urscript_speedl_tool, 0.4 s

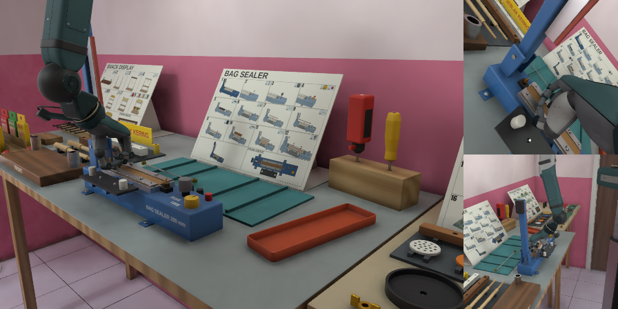R -258 269 861, 7 100 0, 53 -3 84, 0, tips 16 37 106, 20 54 108, 7 44 70. Base. Camera 1138, 0 26 96, 100 1 0

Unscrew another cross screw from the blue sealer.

speedl(in_tool([0.000, 0.000, 0.000, 0.00, 0.00, 0.00]), a=5)
rq_move(255)
set_thumb([-0.005, 0.006, 0.000])
set_index([0.001, -0.003, 0.002])
set_middle([0.000, 0.000, 0.000])
set_base([0.000, 0.000, 0.000])
